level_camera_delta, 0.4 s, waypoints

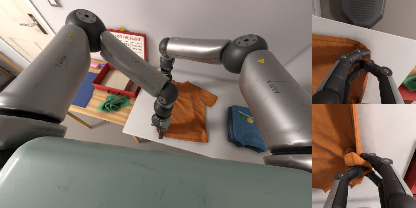R 50 595 472, -3 100 0, -98 -3 21, 0, tips 0 -1 141, 23 0 143, 0 16 149, -23 -3 142. L 20 598 203, -4 100 0, -99 -4 13, 0, tips 0 -1 141, 23 6 141, 0 -15 149, -23 4 142. Base. Camera 650, 0 86 51, 100 0 0

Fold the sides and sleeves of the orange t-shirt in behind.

R486512504499500495500t500513492i500498499m500479492r500499499 L486509504500499495500t500488493i500500500m500523491r500500499 B500500500
